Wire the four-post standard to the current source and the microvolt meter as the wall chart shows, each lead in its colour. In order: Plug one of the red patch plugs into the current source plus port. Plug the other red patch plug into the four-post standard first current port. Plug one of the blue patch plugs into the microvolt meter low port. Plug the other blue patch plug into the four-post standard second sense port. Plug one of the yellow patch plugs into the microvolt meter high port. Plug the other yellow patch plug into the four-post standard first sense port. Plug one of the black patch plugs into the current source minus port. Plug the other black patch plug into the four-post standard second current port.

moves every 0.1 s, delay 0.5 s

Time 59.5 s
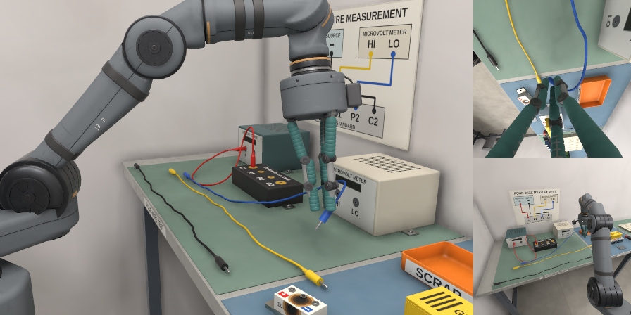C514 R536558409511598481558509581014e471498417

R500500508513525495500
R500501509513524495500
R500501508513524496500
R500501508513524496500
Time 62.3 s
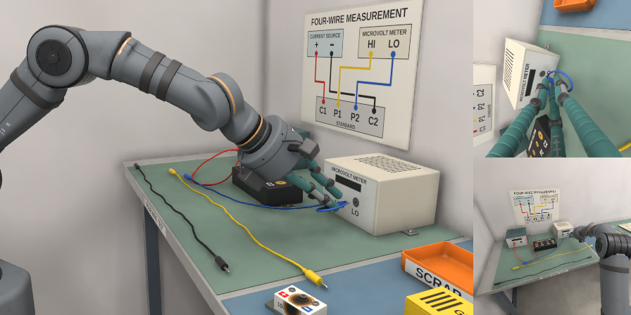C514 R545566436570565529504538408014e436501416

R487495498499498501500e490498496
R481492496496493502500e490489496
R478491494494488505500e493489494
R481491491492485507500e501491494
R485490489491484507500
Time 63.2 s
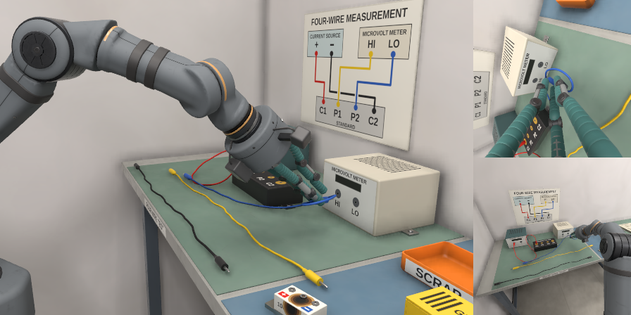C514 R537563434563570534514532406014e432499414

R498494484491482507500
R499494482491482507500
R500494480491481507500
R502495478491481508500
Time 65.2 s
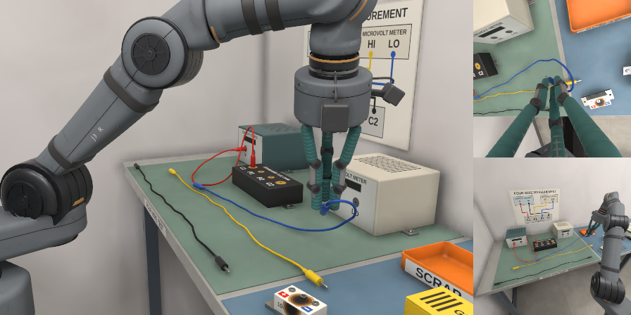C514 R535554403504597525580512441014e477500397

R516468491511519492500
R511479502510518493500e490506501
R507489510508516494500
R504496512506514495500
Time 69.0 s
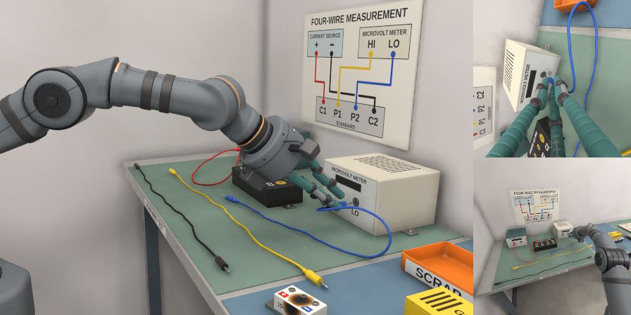C514 R546567437571564528502538408014e435516413

R505500502e505499503
Re503498502
hold
hold
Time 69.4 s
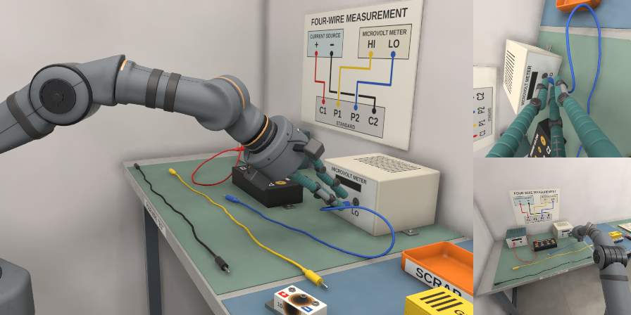C514 R548567437571564528502538407014e436515415

hold
R505500502
R509500504500500499500
R511501505e508499505
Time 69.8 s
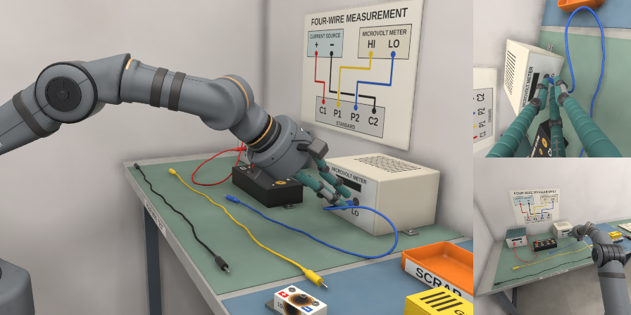C514 R550567438571564528502538408014e438514416

R510501505500500498500e507498505
R512501506e507503504
R511501506501500498500e507503503
R512501506501500497500e505501503
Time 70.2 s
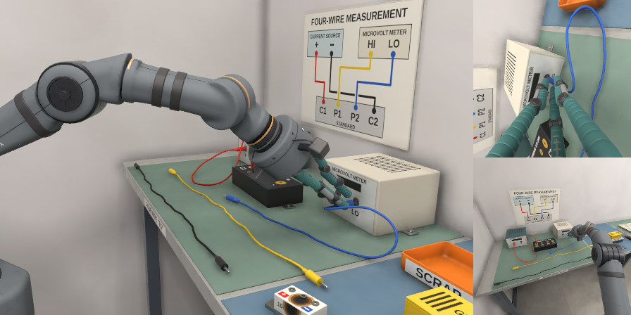C514 R551567439571565528502538408014e439514416

Re504500503
R506501503500500498500
R502501500500500499500
R499500499501500500500
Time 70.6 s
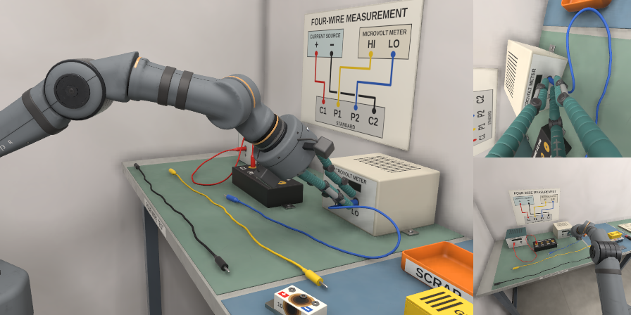C514 R552567439571565528502538407014e441514418

R497500498e500493499
R497500498500500501500e499494500
hold
hold
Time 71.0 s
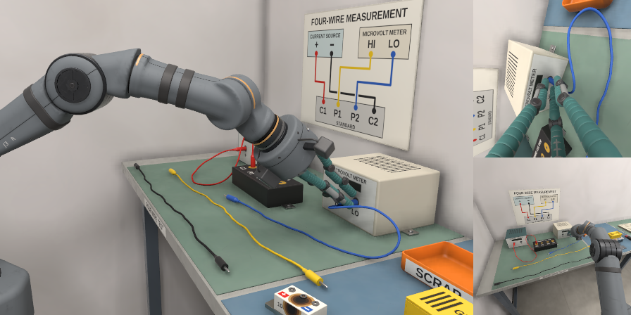C514 R552567440571564528503537407014e441511418

R499499500500500500500
hold
hold
R500499500
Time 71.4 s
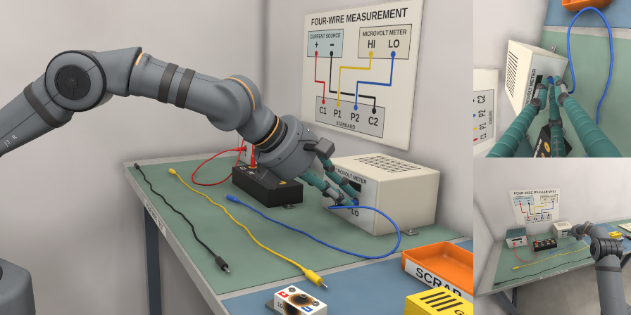C514 R552567440571564529503538408014e441510418

hold
hold
hold
hold
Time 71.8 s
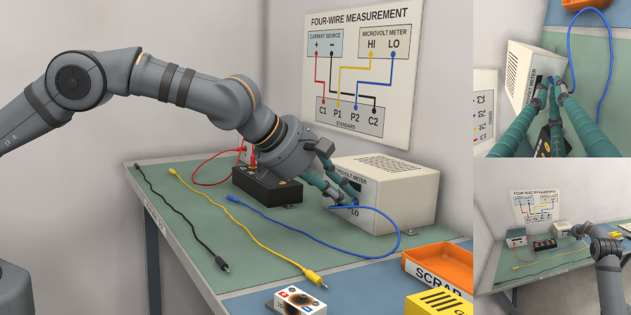C514 R552567440571564528503538408014e441510418

R500500500500500500512
hold
hold
hold
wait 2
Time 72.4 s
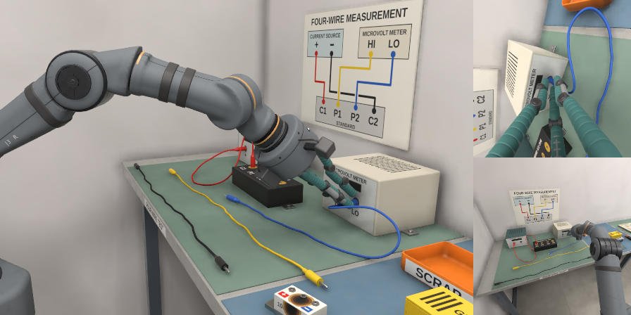C514 R552567440571564529503538408014e441510418

R495495498
R489488496e490482499
R480479494498497502500e486473498
R474474494495493504500e483473497
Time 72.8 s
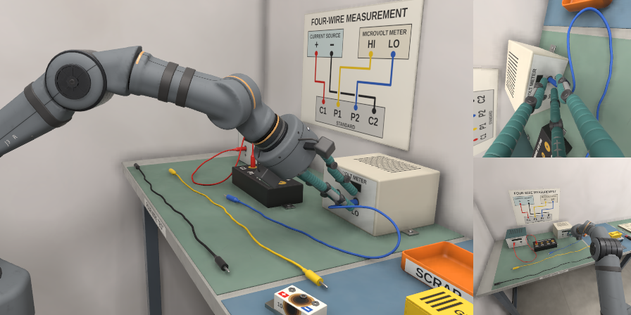C514 R552567439571564529503538408026e441510418

R469476497493488506500
R467483500491484507500
R469489504491481508500
R471493506492479509500
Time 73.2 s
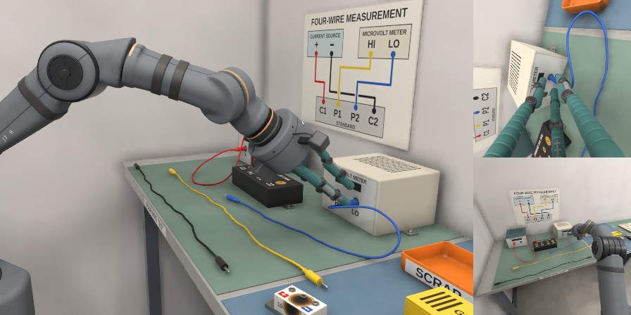C514 R549563438571565529503538408027e439506418

R474496507492478508500
R475498508493477508500
R476500510495476508500
R478502511496475507500
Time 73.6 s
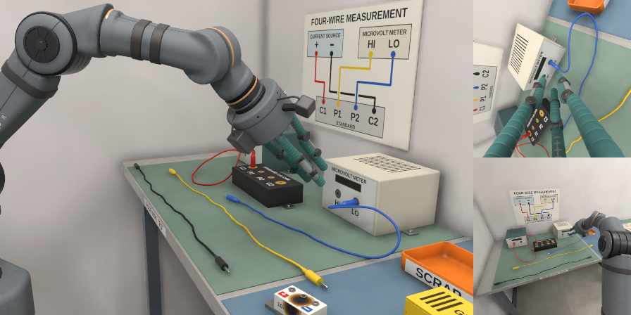C514 R537554437561572533516530406027e433497416

R480504512498475506500
R481505514500474506500
R483507515501474506500
R485508515502474506500
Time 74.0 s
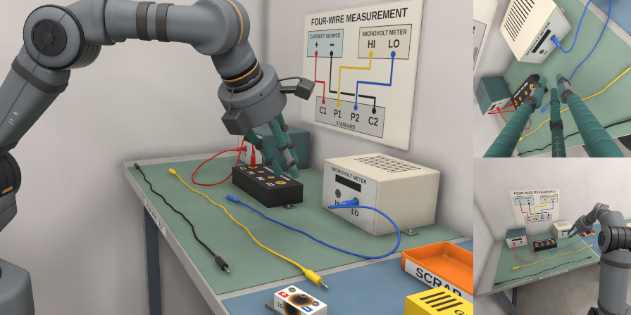C514 R525551441541582541543522412027e436494416

R486510517504474505500
R487512518506475505500
R489513519508475504500
R491515520510474503500
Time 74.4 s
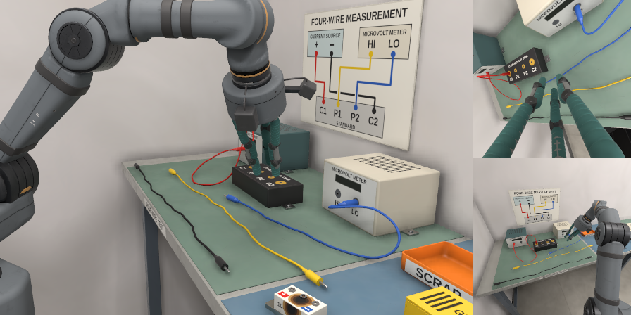C514 R515553447513586549574525437027e445495416

R492518522511475503500
R493521524513476503500
R494524526513479503500e531530508
R495525524512484502500
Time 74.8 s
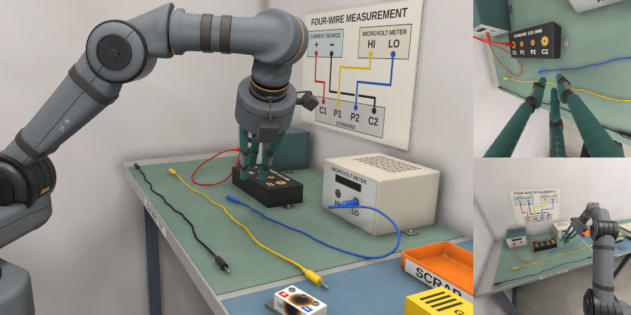C514 R509557455487583555590534471027e458499417

R495521518508490501500
R496513511504496500500
R497506505502499499500
R499502502
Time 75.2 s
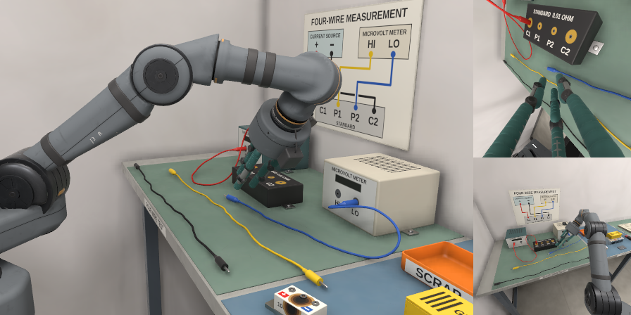C514 R505566465461571558591539513027e473508419

hold
hold
R497501502500502500500
R495503505500505501500
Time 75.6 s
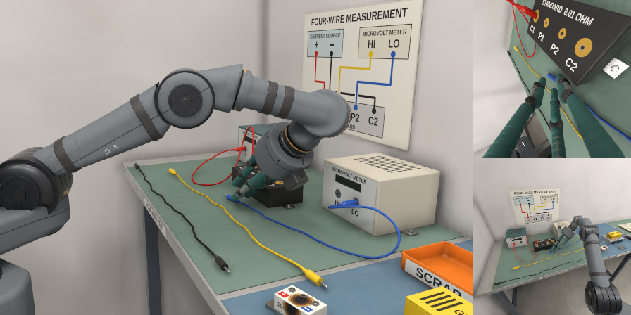C514 R504573472452565559588539529027e481517422

R494504506499506501500
R495505506499506500500
R496504505
R497503504500501500495
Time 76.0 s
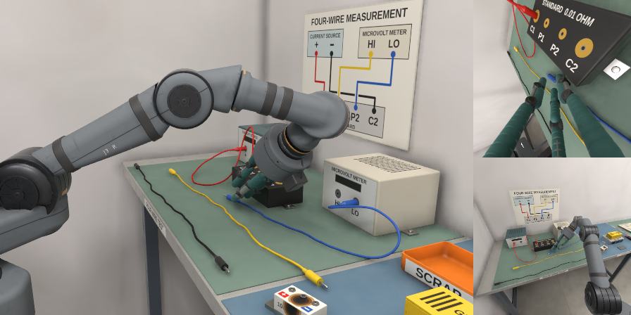C514 R503574472453564560588538529027e480518422

R500503502
R500503500
R500503500
R500503500500500500478
